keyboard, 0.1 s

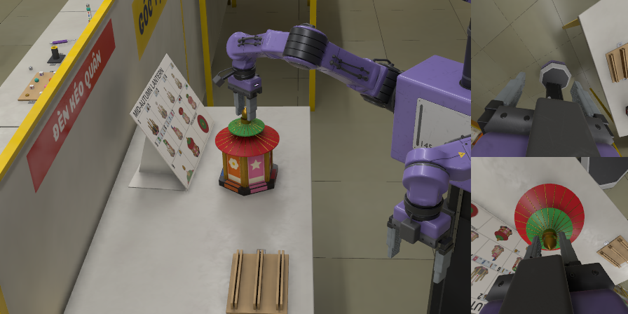R -18 1007 1816, 0 100 -1, 69 0 -73, 38. L 305 912 1027, 0 100 0, -69 0 73, 94. Base. Camera 1239, -3 54 84, 100 5 0

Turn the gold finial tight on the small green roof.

R> d1 r1 q12
